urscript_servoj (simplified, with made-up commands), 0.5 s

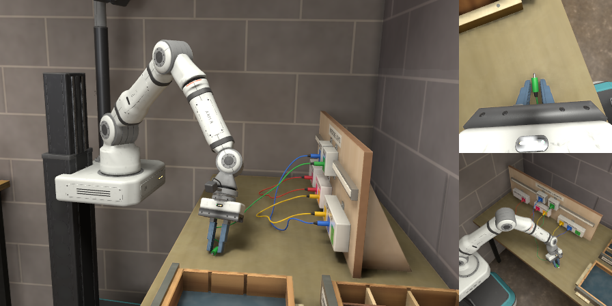R joints 34 46 98 -45 33 103, 513 -405 16, -7 -42 -91, -99 16 0, 19. Torso joints 515. Base. Camera 729 -1375 476, -18 96 -21, 98 19 2
servoj([0.5876, 0.8048, 1.7081, -0.7792, 0.5805, 1.8002])
rq_move(210)
set_torso([0.515])
set_base([0.000, 0.000, 0.0000])

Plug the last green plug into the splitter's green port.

servoj([0.5886, 0.7796, 1.7248, -0.7865, 0.5656, 1.7740])
rq_move(255)
